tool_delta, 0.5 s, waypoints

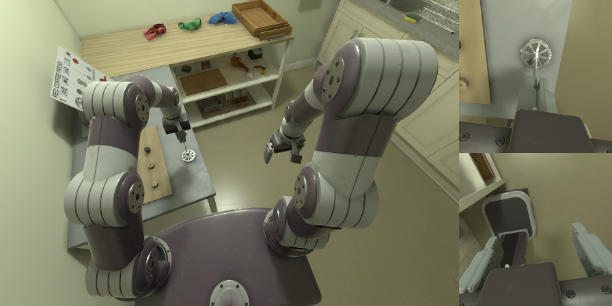R 186 590 350, 0 100 0, 98 0 22, 94. L -202 642 470, 0 100 0, 96 0 28, 5. Base. Camera 795, 0 85 53, 100 0 0

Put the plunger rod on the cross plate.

R500499500500500500500 L498499503499499632496 B500500500
